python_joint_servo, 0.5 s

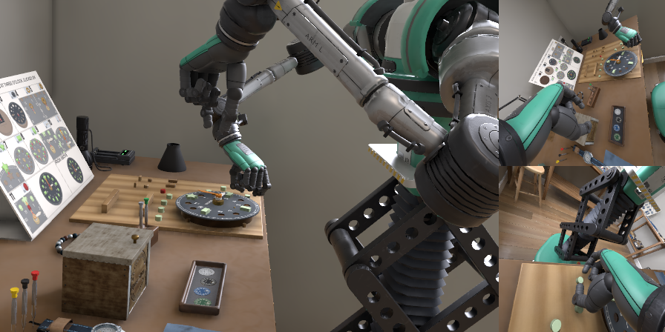R joints 73 62 -100 100 110 -77 -117, 318 -242 797, 1 0 -100, -85 53 -1, 12, tips 18 28 107, 17 67 108, 7 44 74, -10 41 66, -22 39 60. L joints 26 58 -2 125 87 -89 -15, 401 230 1062, 0 0 -100, -57 82 0, 17, tips 15 -24 124, 15 -69 126, 7 -43 74, -10 -40 66, -21 -39 60. Torso joints 290. Base. Camera 386 1011 1206, -5 -97 -26, -99 3 10
right.servo_j([1.270, 1.081, -1.746, 1.754, 1.917, -1.340, -2.049])
right.gripper.move(0.012)
right.move_thumb(0.018, 0.028, 0.107)
right.move_index(0.017, 0.067, 0.108)
right.move_middle(0.007, 0.044, 0.074)
right.move_ring(-0.010, 0.041, 0.066)
right.move_little(-0.022, 0.039, 0.060)
left.servo_j([0.461, 1.015, -0.034, 2.177, 1.514, -1.549, -0.258])
left.gripper.move(0.017)
left.move_thumb(0.015, -0.024, 0.124)
left.move_index(0.015, -0.069, 0.126)
left.move_middle(0.007, -0.043, 0.074)
left.move_ring(-0.010, -0.040, 0.066)
left.move_little(-0.021, -0.039, 0.060)
torso.move(0.290)
base.move(0.000, 0.000, 0.000)

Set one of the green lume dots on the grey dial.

right.servo_j([1.252, 1.065, -1.748, 1.733, 1.910, -1.325, -2.059])
right.gripper.move(0.003)
right.move_thumb(0.018, 0.033, 0.107)
right.move_index(0.019, 0.058, 0.108)
right.move_ring(-0.010, 0.040, 0.066)
right.move_little(-0.021, 0.039, 0.060)
left.gripper.move(0.018)
